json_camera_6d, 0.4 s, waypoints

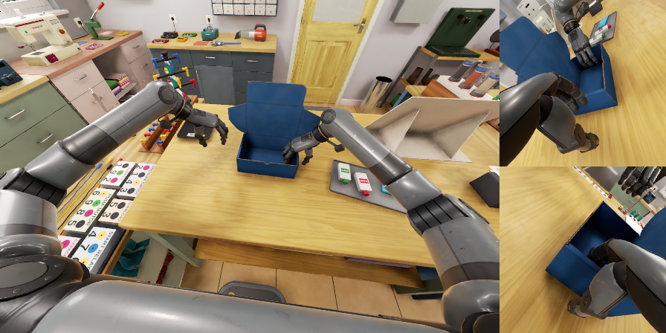R 195 -20 696, 2 65 76, -99 -7 8, 48, tips 16 15 124, 27 80 124, 6 79 124, -15 79 121. L -135 -93 623, 8 63 77, -97 23 -9, 51, tips 17 -13 124, 27 -81 125, 6 -81 124, -16 -81 121. Base. Head 7 50. Camera 562, 0 -64 -77
{"right": {"position": [0.195, -0.020, 0.696], "rotation": [-0.105, 0.758, -0.644, -0.994, -0.070, 0.080], "gripper": 0.048, "thumb": [0.016, 0.015, 0.124], "index": [0.027, 0.080, 0.124], "middle": [0.006, 0.079, 0.124], "ring": [-0.015, 0.079, 0.121]}, "left": {"position": [-0.135, -0.093, 0.623], "rotation": [0.231, 0.744, -0.627, -0.970, 0.228, -0.088], "gripper": 0.051, "thumb": [0.017, -0.013, 0.124], "index": [0.027, -0.081, 0.125], "middle": [0.006, -0.081, 0.124], "ring": [-0.016, -0.081, 0.121]}, "base": [0.000, 0.000, 0.000], "head": [0.114, 0.877]}

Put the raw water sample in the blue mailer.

{"right": {"position": [0.195, -0.044, 0.668], "rotation": [-0.105, 0.757, -0.644, -0.994, -0.070, 0.080], "gripper": 0.047, "thumb": [0.016, 0.015, 0.123], "index": [0.027, 0.079, 0.124], "middle": [0.006, 0.079, 0.124], "ring": [-0.015, 0.080, 0.121]}, "left": {"position": [-0.135, -0.093, 0.623], "rotation": [0.231, 0.744, -0.627, -0.970, 0.228, -0.088], "gripper": 0.052, "thumb": [0.017, -0.013, 0.124], "index": [0.027, -0.081, 0.125], "middle": [0.006, -0.081, 0.124], "ring": [-0.015, -0.081, 0.121]}, "base": [0.000, 0.000, 0.000], "head": [0.114, 0.877]}
